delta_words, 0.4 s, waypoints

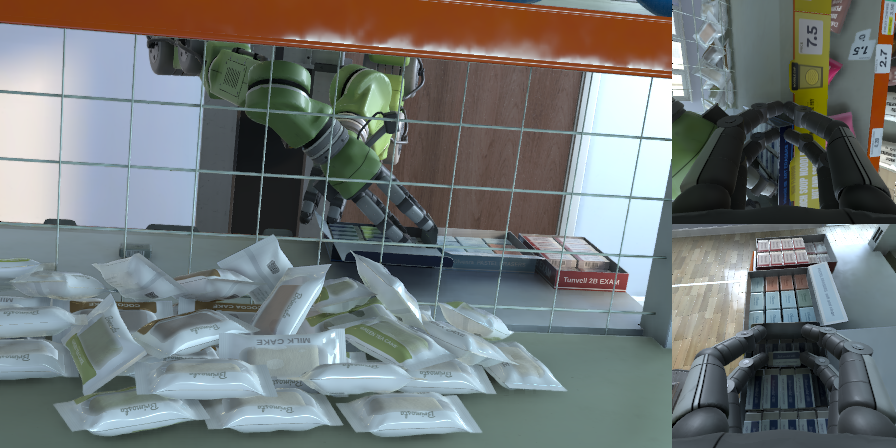R 143 405 1435, 76 64 8, 10 0 -100, 38, tips 18 -27 146, 18 27 146, -18 26 147, -18 -27 146. L 20 419 1484, -18 57 -80, -6 81 58, 0, tips 18 5 146, 18 -8 146, -18 -12 147, -18 8 145. Camera 1306, 3 28 96, 99 -10 0

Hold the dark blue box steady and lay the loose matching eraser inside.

R right 1 near 1 cw 1 open 8t500496500i500504500m500497498r500503498 L down 1 tipaway 0t500497499i500504498m500506498r500497499
